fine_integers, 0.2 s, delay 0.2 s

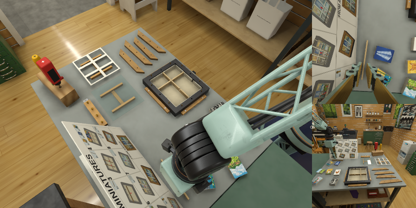R 839 -244 890, 0 0 -100, -100 7 0, 17. Base. Camera 976 -209 1583, -32 -39 -86, -78 62 1
83921,-24398,88960,21377,-22971,5,1704,0,0,0

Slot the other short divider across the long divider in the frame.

84002,-23916,86418,21442,-23046,14,1298,-2,1,1
